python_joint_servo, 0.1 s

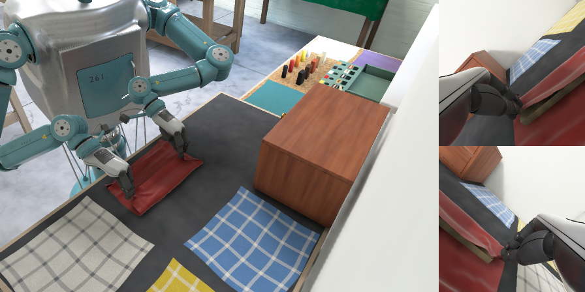R joints 25 41 -33 135 5 -72 45, 503 -184 42, 37 5 -93, 92 12 37, 0, tips 13 44 125, 22 48 125, 5 48 126. L joints 83 13 -101 120 12 -111 108, 478 17 40, 37 5 -93, -92 -12 -37, 0, tips 14 -47 124, 23 -53 126, 4 -42 123. Torso joints 215. Base. Camera 1003 -429 687, -48 57 -67, 73 68 6
right.servo_j([0.441, 0.713, -0.568, 2.362, 0.080, -1.262, 0.793])
right.gripper.move(0.000)
right.move_thumb(0.013, 0.044, 0.125)
right.move_index(0.022, 0.048, 0.125)
right.move_middle(0.005, 0.048, 0.126)
left.servo_j([1.457, 0.223, -1.765, 2.099, 0.210, -1.942, 1.892])
left.gripper.move(0.000)
left.move_thumb(0.014, -0.047, 0.124)
left.move_index(0.023, -0.053, 0.126)
left.move_middle(0.004, -0.042, 0.123)
torso.move(0.215)
base.move(0.000, 0.000, 0.000)

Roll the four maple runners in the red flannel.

right.servo_j([0.407, 0.719, -0.565, 2.371, 0.036, -1.224, 0.808])
right.move_thumb(0.018, 0.072, 0.112)
right.move_index(0.019, 0.030, 0.116)
right.move_middle(0.005, 0.037, 0.120)
left.servo_j([1.455, 0.214, -1.789, 2.105, 0.175, -1.963, 1.902])
left.move_thumb(0.019, -0.075, 0.111)
left.move_index(0.019, -0.033, 0.117)
left.move_middle(0.005, -0.038, 0.120)
